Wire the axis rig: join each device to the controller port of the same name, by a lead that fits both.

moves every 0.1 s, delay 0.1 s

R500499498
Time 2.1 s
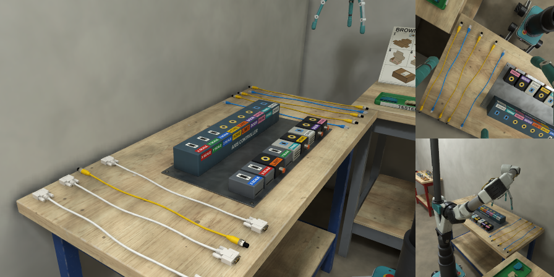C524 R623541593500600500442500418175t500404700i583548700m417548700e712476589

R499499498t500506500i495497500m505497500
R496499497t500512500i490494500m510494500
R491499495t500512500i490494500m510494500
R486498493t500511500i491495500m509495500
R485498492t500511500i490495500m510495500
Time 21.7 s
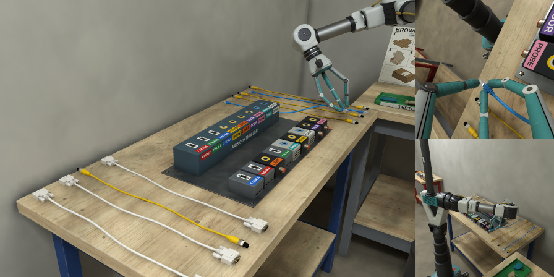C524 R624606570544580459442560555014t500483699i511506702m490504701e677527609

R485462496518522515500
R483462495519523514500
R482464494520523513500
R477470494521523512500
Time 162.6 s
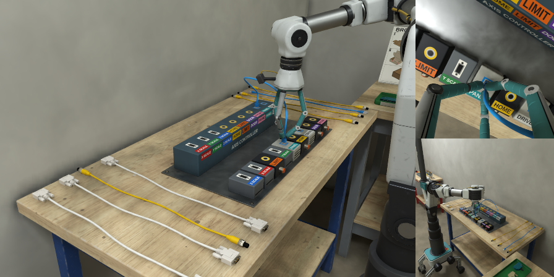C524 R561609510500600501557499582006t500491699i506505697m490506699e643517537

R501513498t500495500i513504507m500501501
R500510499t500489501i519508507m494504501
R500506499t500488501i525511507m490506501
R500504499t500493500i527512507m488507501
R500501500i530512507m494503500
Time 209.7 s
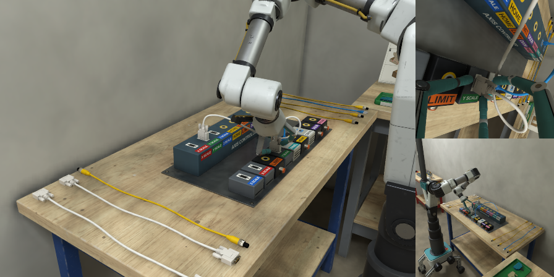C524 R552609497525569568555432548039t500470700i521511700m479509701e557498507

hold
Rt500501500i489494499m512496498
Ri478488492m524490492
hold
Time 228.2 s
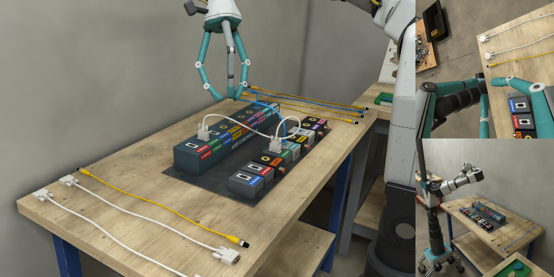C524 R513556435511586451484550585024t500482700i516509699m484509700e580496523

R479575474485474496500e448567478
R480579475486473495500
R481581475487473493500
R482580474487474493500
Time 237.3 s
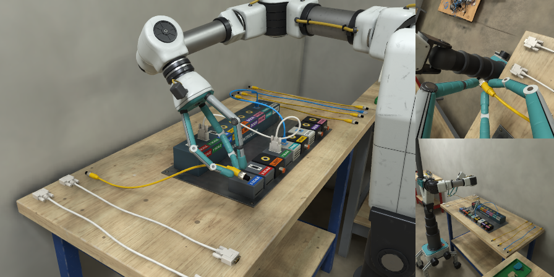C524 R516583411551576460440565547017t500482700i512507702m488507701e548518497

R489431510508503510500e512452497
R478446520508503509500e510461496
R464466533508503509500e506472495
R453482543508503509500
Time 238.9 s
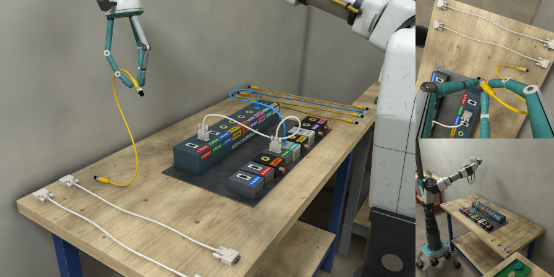C524 R462554462511599488431517570017t500482700i512507702m488507701e540496483

R477503538506502506500
R489502522
hold
hold
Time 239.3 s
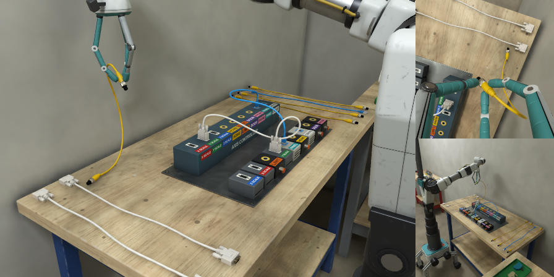C524 R449556479503600495432506573017t500482700i512507702m488507701e536498478

hold
hold
hold
hold
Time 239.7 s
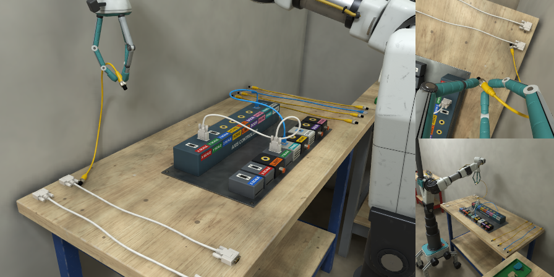C524 R449556480503600496432505573017t500482700i512507702m488507701e536498478

R501499497
hold
hold
hold
hold
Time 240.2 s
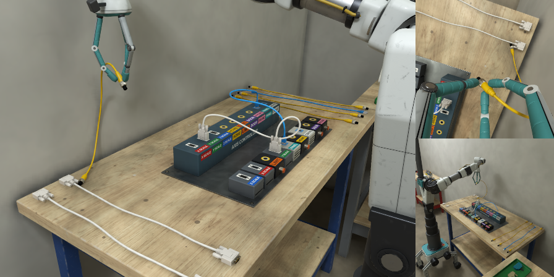C524 R449556479502600496432504573017t500482700i512507702m488507701e536498478

R512506517501501501500
R524513536
R536520553502502502500e539503545
R544523560501503502500e545505548
R546524560501503501500e548506544
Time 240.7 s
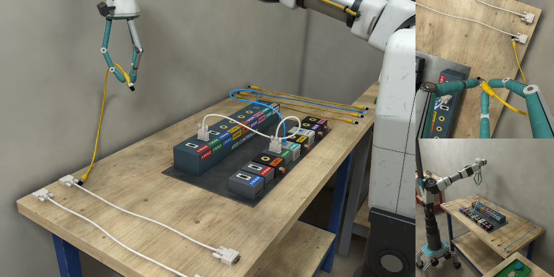C524 R454559488501600497433503574017t500482700i512507702m488507701e542498486

R548524560501503501500
R547525560501503501500
R547525560
R547525560501503501500
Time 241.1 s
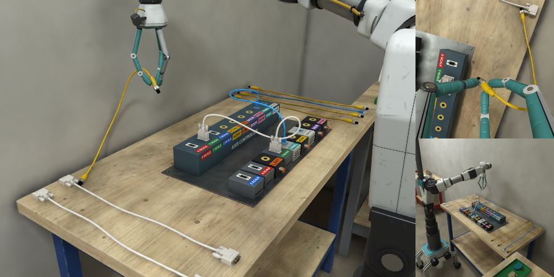C524 R468567508500600498435501576017t500482700i512507702m488507701e558500500

R548525560502503501500
R548524561502503501500
R548524560502503501500
R548524561502503501500
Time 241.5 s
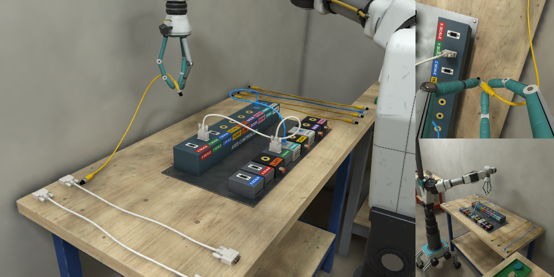C524 R483575527498600500437499578017t500482700i512507702m489507701e572504509

R547524559502503501500e536513514
R549522551505503503500
R551520540509502506500
R554516521515502510500
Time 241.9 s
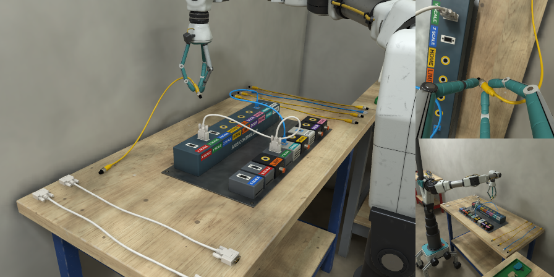C524 R497583546497600502440497580018t500482700i512507702m489507701e584508514

R557513504520502514500
R559510489523502517500
R559510481525502519500
R556512477524501519500
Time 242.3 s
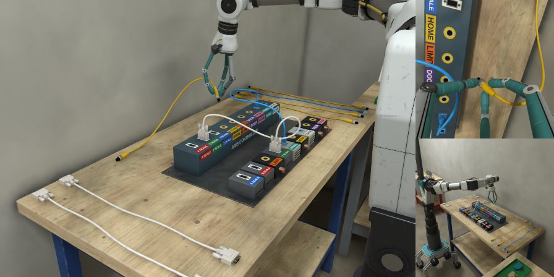C524 R512588553487598517443478579018t500482700i512507702m489507701e612510518

R552515477522501517500
R540517481516500512500
R528520486510500507500
R516518491
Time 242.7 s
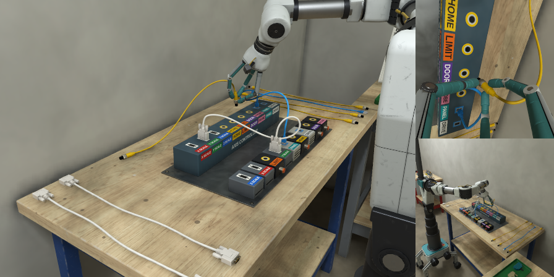C524 R530592549468584543453446570017t500482700i512507702m489507701e641518514

R507515495
R503508497
hold
hold
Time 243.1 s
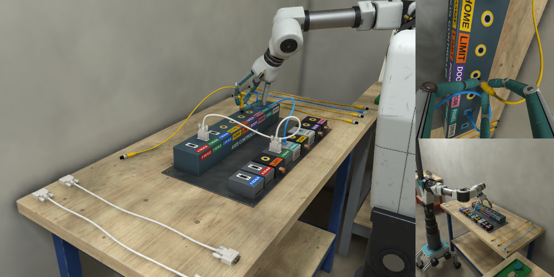C524 R533597547466582547454442567017t500482700i512507702m489507701e646521512

hold
hold
hold
hold
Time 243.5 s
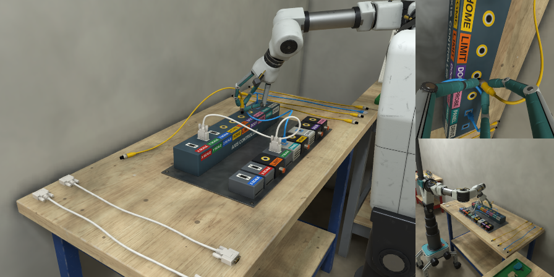C524 R534598547466582547454442567018t500482700i512507702m489507701e646521512

R499498499501500501500
hold
hold
hold
hold
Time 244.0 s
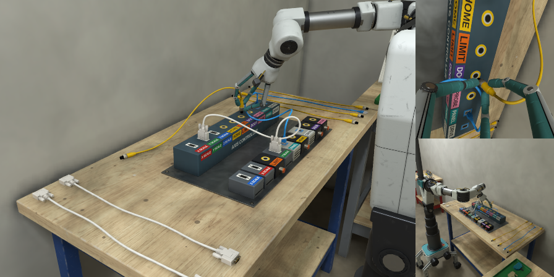C524 R533598548465581547454442567018t500482700i512507702m489507701e646521512

R501500498500500502500
R502502498501500504500
R503504497501500506500
R503505497501500506500
R502505497501500505500
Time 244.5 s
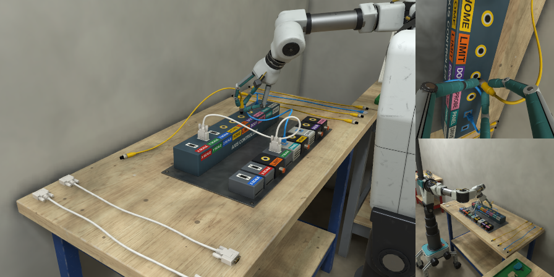C524 R533598548463580547456440567018t500482700i512507702m489507701e648522512

R501504498
hold
hold
hold
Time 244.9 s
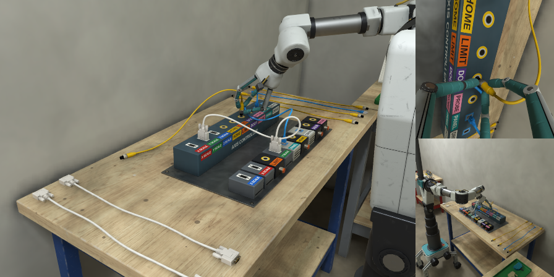C524 R534600547460578548459438566018t500482700i512507702m489507701e650524511

hold
R500501499
R500502499
R500504499
R500503499
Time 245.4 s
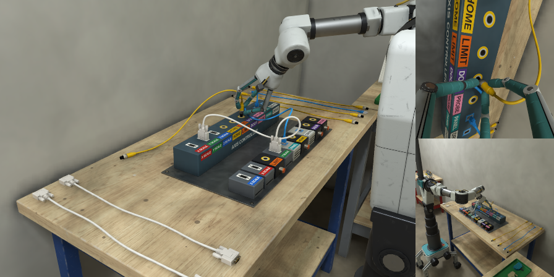C524 R534601547459578548459438566018t500482700i512507702m489507701e650524511

R500502498
hold
hold
hold
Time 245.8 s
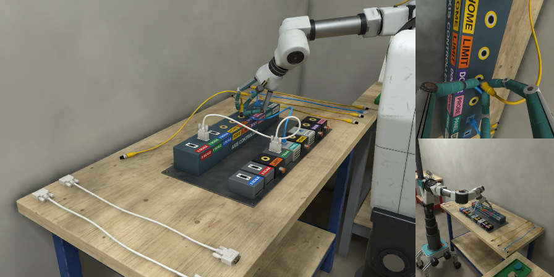C524 R534601547459578548459437566018t500482700i512507702m489508701e650524511

R500501499
R500502499499500499500
R500502500495500496500
R500501501490500493500e489493503
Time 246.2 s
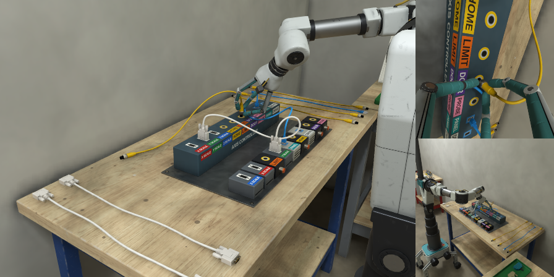C524 R534602547459578548459437566018t500482700i512507702m489509701e650524511

R499499502485499489500
R498498503482498487500
R497497504479498485500
R497497504478498485500
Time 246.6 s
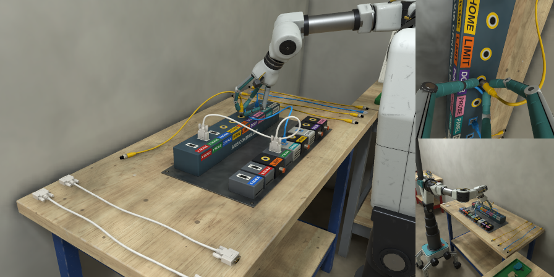C524 R534602547467586538453450573019t500482700i512509702m489510701e645521513

R496497504477498484500
R496497503478498485500
R496498503478498485500e454490509
R496499503480498487500
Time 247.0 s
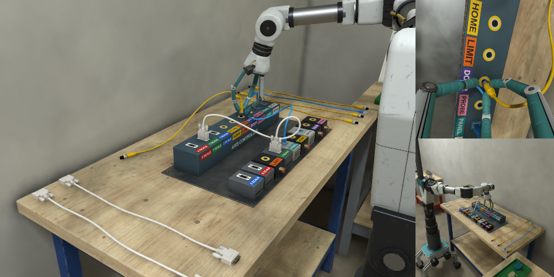C524 R534602548481597516446476580019t500482700i512509702m489510701e633518516

R497500502485499490500
R498501501490499493500
hold
R501502498
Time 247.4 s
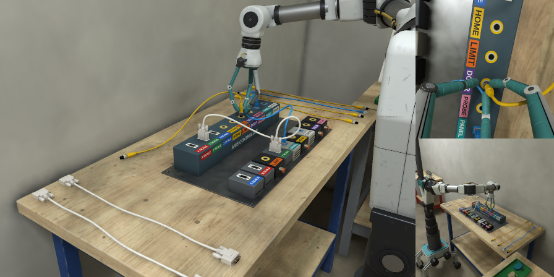C524 R533602548493600498443497582019t500482700i512508702m489509701e622515518

hold
hold
Rt500502500i502500497m497499498
Rt500497500i507503497m491502498
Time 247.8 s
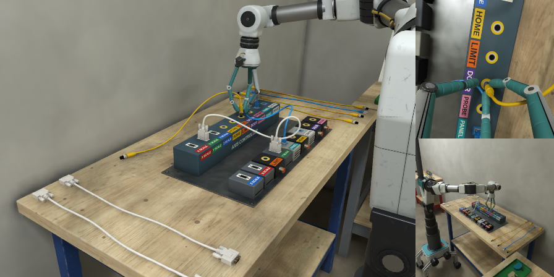C524 R533602548494600496442500582019t500482700i512508702m489509701e620515518

Rt500495500i510504497m489503498
Ri507503499m492503500
Ri502501500m498502500
Ri499500501
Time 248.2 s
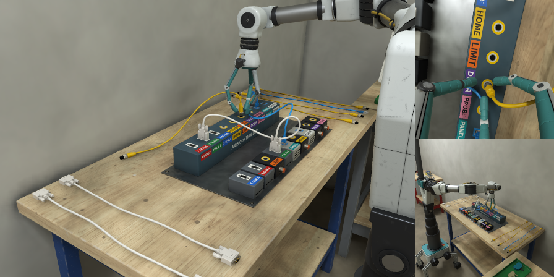C524 R533603548494600496442500582034t500478700i521512698m479511699e620516518

hold
hold
Rm500500501
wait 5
R500498498
R500496499501500499500
R499492499
R498488500503500497500
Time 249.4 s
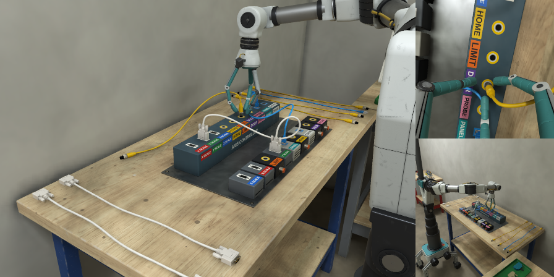C524 R533603548494600496442500582033t500477700i520512699m480512700e620515518

R497485500503500496500
R497485500503500496500
R498487499503500496500
R499491499m499500500
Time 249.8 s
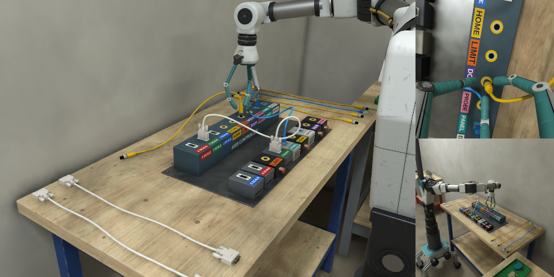C524 R533599549498600498442500582033t500477700i520512699m481512700e618513518

hold
hold
hold
R499499499t500504500i498499500m503498500
R498499500t500509500i493496500m508496500
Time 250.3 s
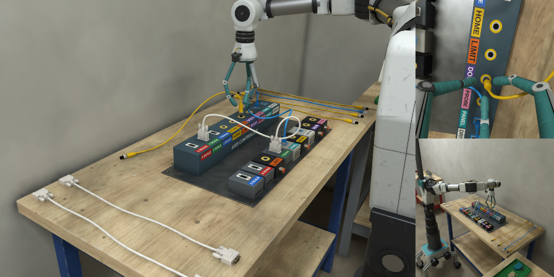C524 R533597549500600500442500582033t500477700i520512699m480511700e616512518

R497499501t500512500i490494500m511494500
R497499502t500506500i491495500m505497500
R497499501t500504500i496498500m504498500
Rt500503499i498499499m503498499
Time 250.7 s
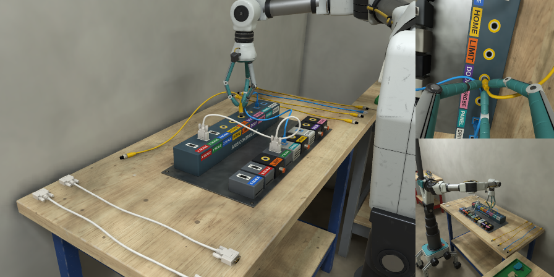C524 R532597550500600500442500582011t500489700i511506699m490506700e615512518

Rt500508497i492496496m510494496
Rt500501500i499499500m501499500
hold
Rt500505499i495497499m506497498
R501499497t500510496i489494495m512493494
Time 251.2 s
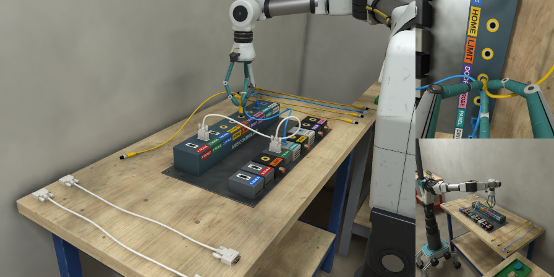C524 R531597550500600500442500582007t500491700i509505699m492505700e615512518

R502500497t500507497i491495496m510494496
R503502496t500505498i494496497m508496497
R504503495i494497498m507496498
R503507496i493496498
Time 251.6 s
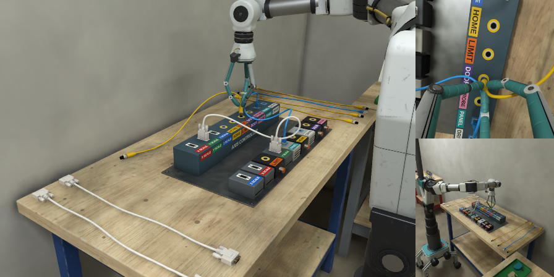C524 R532598549500600500442500582004t500492699i508505699m493505699e615512518

R503511497t500506498i492495497m508494497
R502515498
R502517498
R502518499t500508497i489495496m508495498
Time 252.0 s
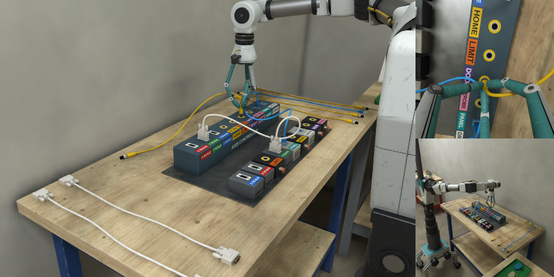C524 R532599549500600501442499582004t500492699i509504699m495503697e616513518

R502517499t500510497i487494495m511494497
Rt500512496i484492494m514492496
Rt500515495i480490492m518490494
R501516499499500499500t500516494i479489491m519489493
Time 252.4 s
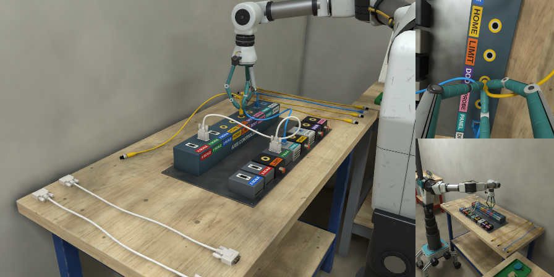C524 R532600549499600501443499582003t500493698i509504698m495503696e615514519

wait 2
Rt500517493i478488490m520488492
hold
R501512498t500509496i485492494m512493496
R501508498t500495500i499501499m497501501
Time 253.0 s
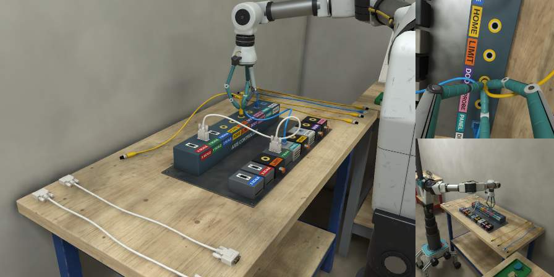C524 R532600549499600501443499582003t500493698i509504698m495503696e615514519

R501504499t500486501i509506501m487507503
R501501499t500485502i511508502m485509504
R501499498t500489502i511508503m484510506
Rt500497501i504503501m489507503
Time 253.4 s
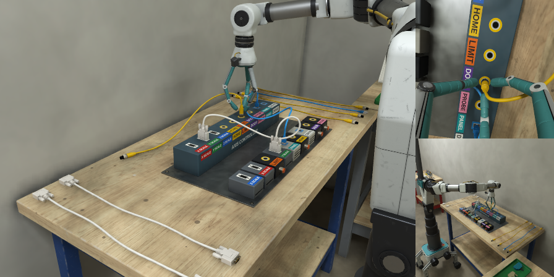C524 R532601549500600500442500582029t500478699i518510699m483510699e615514519

R500493497
R501493497t500501500i499499500
R501492498
R502491498m500500501
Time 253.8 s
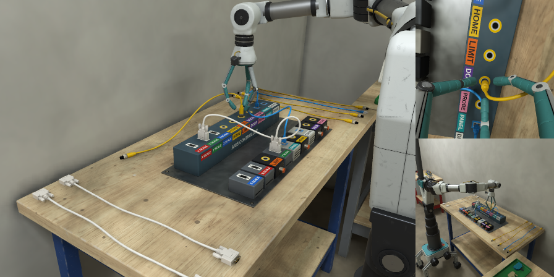C524 R532600549500600500443500582036t500477700i520512700m476514700e615514519

R501492498m501499500
R501494498m502499500
Rm502498500
Rm501498500
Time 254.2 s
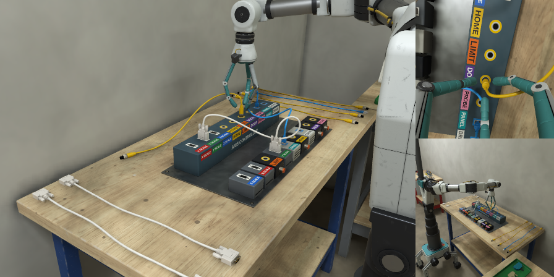C524 R532598549500600500443500582034t500477700i519512700m478513700e616513518

Rm501499499
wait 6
Rt500495500i505502500m495503500
Rt500489500i510505500m488507500
R501498498t500485500i513508500m482510500
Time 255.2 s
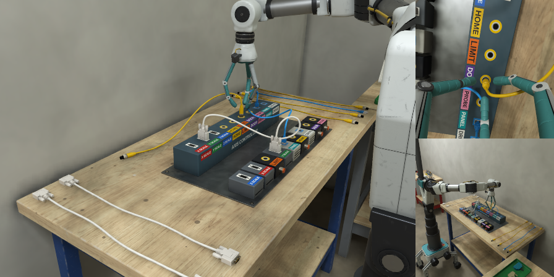C524 R533598549500600500443500582039t500474700i522513700m478513699e616513518

Rt500484500i514509500m478512499
Rt500488500i511507500m480511499
Rm486508499
hold
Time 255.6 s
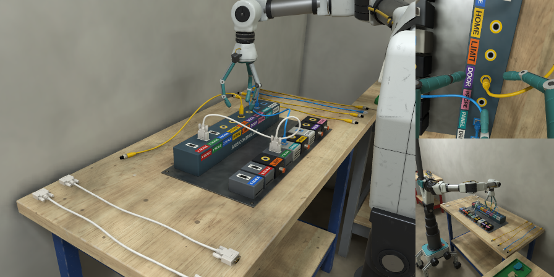C524 R533598549500600500442500582082t500455700i538523700m454526699e616513518

Rm497502500
R500497499m500499500
R500494499m502498501
R500487499m504497501
R501478498m504498501e500491499
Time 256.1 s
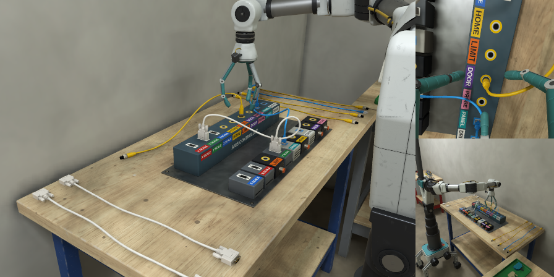C524 R533597549500600500442500582085t500454700i540523700m452527699e616513518

R501472498500499500500m504498500
R501469498500497500500m503498500
R500469499500495500500m502499500
R500470499499493499500m501499500
